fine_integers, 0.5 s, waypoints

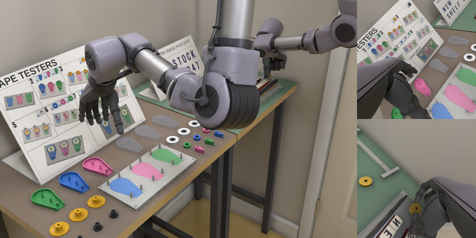R 340 -397 45, -4 10 -99, 28 -95 -11, 11, tips 15 27 108, 22 62 109, 5 44 65, -12 41 57, -27 39 53. L 338 334 167, -19 1 -98, -96 21 19, 96, tips 15 12 123, 26 -105 124, 5 -106 125, -16 -106 122, -40 -102 103. Base. Camera -419 839 708, 61 -60 -51, -71 -70 -2
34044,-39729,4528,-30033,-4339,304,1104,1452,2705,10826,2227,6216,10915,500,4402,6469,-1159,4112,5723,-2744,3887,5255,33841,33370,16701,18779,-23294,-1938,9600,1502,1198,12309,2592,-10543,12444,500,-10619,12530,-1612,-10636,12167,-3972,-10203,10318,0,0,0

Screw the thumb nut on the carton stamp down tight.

34011,-39289,4419,-28200,11718,-257,0,1569,3162,10656,2132,5670,10704,500,4502,6228,-1160,4219,5602,-2746,3993,5128,33833,33402,16714,18772,-23287,-1933,9600,1501,1197,12309,2592,-10542,12444,500,-10619,12530,-1612,-10636,12167,-3972,-10202,10318,-7,5,4
